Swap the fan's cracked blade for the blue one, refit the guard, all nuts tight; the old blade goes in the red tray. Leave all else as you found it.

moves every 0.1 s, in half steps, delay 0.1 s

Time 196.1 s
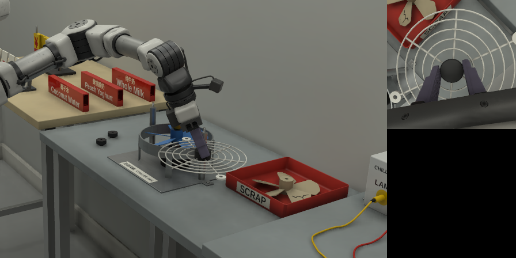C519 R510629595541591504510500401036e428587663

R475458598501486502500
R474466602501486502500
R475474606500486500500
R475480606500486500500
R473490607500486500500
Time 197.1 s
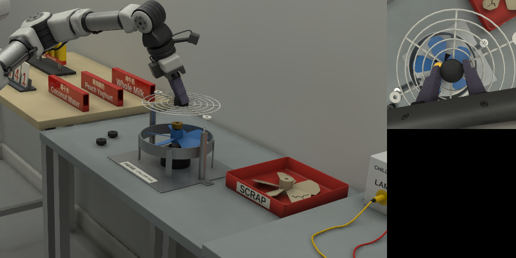C519 R495621650539591514535500406036e396590685

R494534524
R498526507502498499500
R500520500
R500516500
R500508500
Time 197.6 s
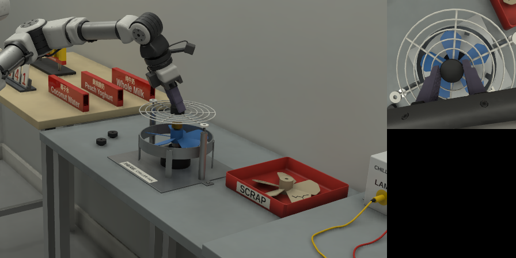C519 R494629655538591516538500407036e394593686

hold
hold
R499506498
R500512500
R500514500
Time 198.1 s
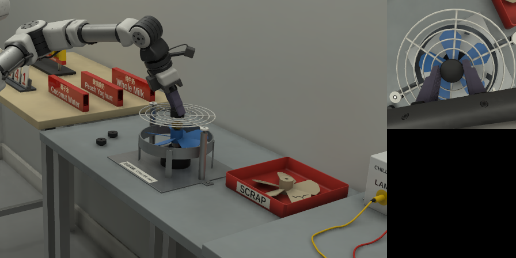C519 R494631655538591516538500407036e394594687

R500510500
R500506500
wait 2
R498502501500500500510
R498502501500500500507
hold
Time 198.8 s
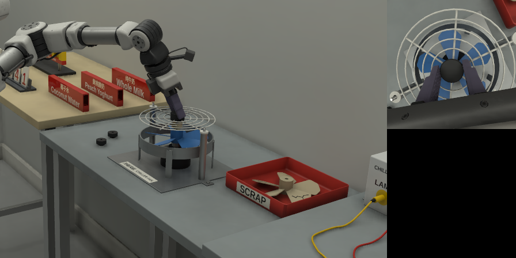C519 R494632655539591516538500407037e393594687

hold
R500488500
R500466500
R493452504501502502500
R482450509503502503500
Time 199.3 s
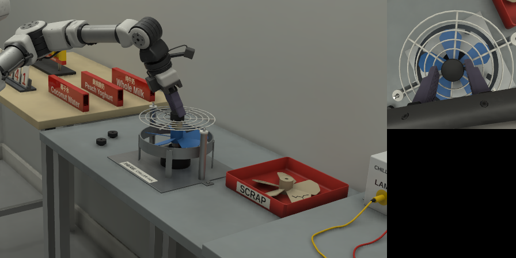C519 R493628655538591516538500407043e393591686

R460464521505504505500
R439480533505506505500
R422500542506506507500
R417516545508506506500e420518520
R415528546508506506500
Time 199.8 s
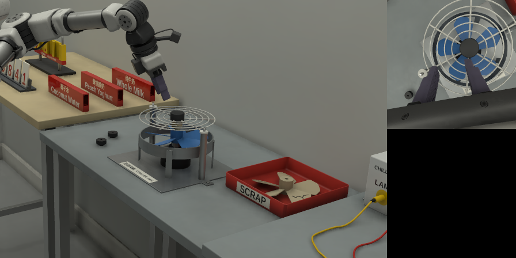C519 R478622663535592519533507406043e377591689

R416534548506506509500
R417540545506506509500
R419544545508506508500
R421548544508506508503
R422552542506506509500
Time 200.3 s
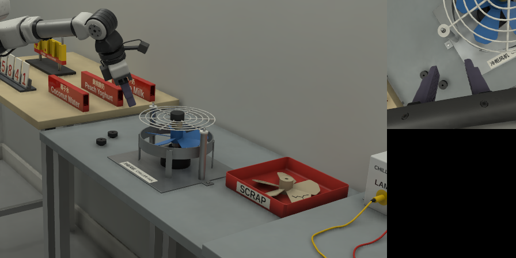C519 R456632675530592524527516405043e354598691

R428556538506506509500
R435560534506506509500e433538489
R450556528506506507500e445536490
R467550517504504505500e467526492
R484534509503502503500e484514496
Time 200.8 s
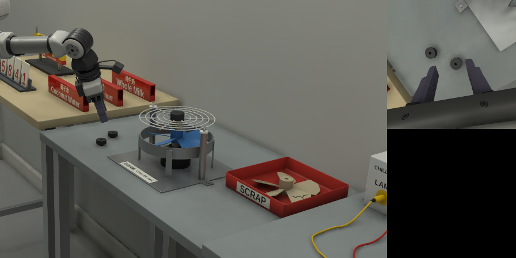C519 R439647684526593527520523405046e337607688

R495516504
hold
hold
R502512501491504511500
R504526505481506522500
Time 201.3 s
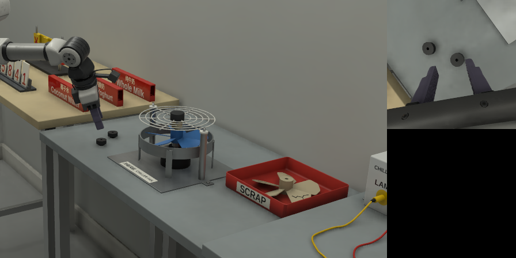C519 R437651684524593527519523405046e338608688

R505532505478508525500
R505530503477508523497
R501530502477508523500
R501530502477508521500
R500534500485506514500
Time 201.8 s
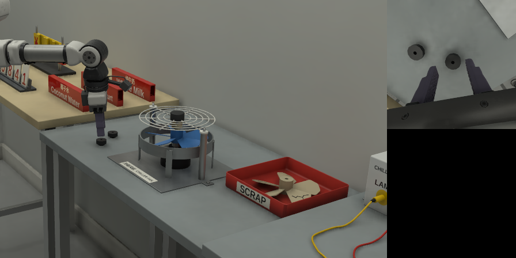C519 R438659685504600505508505400046e348610691

R500534500
R500528500498500501500
R500518500
R500510500500500500500
hold
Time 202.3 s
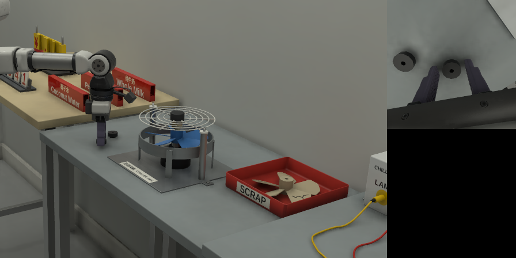C519 R438666685500600500506500400043e350613692

hold
R500498500500500500475
hold
hold
hold
